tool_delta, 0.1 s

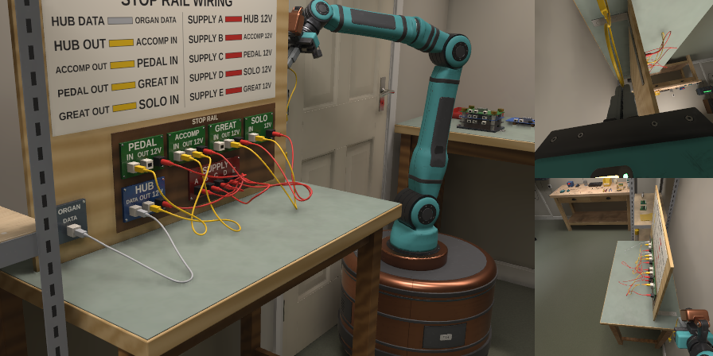R 62 171 1921, -43 64 -64, 83 0 -56, 2. Base. Camera 1374, 0 27 96, 100 -1 0

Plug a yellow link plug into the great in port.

R510515454506500505498 B500500500
